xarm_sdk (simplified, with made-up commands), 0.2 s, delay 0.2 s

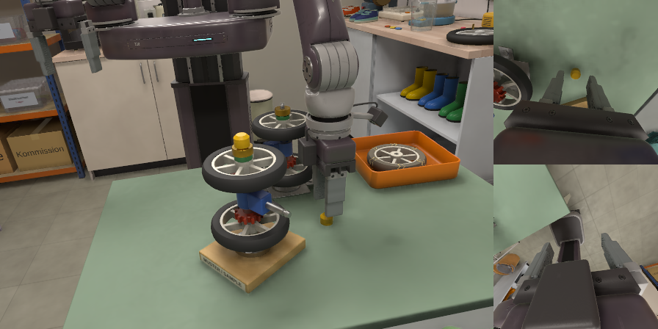R 349 -156 261, 0 0 -100, 0 -100 0, 94. L 512 343 46, 0 -1 -100, 95 30 0, 44. Camera 1057 308 394, -88 -16 -45, -13 99 -9
right.set_servo_cartesian([348.9, -155.7, 260.9, 179.9, 0.1, 0.0])
right.set_gripper_position(850)
left.set_servo_cartesian([512.2, 343.2, 46.1, -179.7, 0.3, 107.5])
left.set_gripper_position(399)

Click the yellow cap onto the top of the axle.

right.set_servo_cartesian([349.1, -155.7, 260.8, 179.9, 0.0, 0.0])
left.set_servo_cartesian([512.1, 342.7, 20.1, -179.9, 0.0, 107.9])
